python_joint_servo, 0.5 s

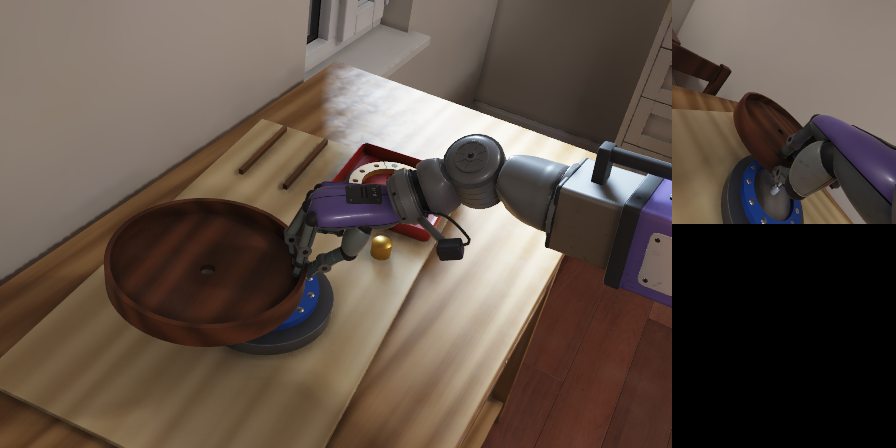R joints 24 83 47 53 -43 -66, 702 -149 902, 39 10 -91, 88 24 40, 0, tips 15 39 121, 24 53 121, 6 53 123, -8 28 65, -17 31 56. Torso joints 601. Base. Camera 572 487 1484, 12 -77 -62, -97 -23 10
arm.servo_j([0.416, 1.456, 0.047, 0.933, -0.749, -1.153])
arm.gripper.move(0.000)
arm.move_thumb(0.015, 0.039, 0.121)
arm.move_index(0.024, 0.053, 0.121)
arm.move_middle(0.006, 0.053, 0.123)
arm.move_ring(-0.008, 0.028, 0.065)
arm.move_little(-0.017, 0.031, 0.056)
torso.move(0.601)
base.move(0.000, 0.000, 0.000)

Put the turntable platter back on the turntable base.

arm.servo_j([0.569, 1.436, 0.030, 1.016, -0.863, -1.297])
arm.move_thumb(0.025, 0.086, 0.084)
arm.move_index(0.017, 0.028, 0.107)
arm.move_middle(0.003, 0.025, 0.102)
arm.move_ring(-0.008, 0.029, 0.063)
arm.move_little(-0.016, 0.031, 0.058)
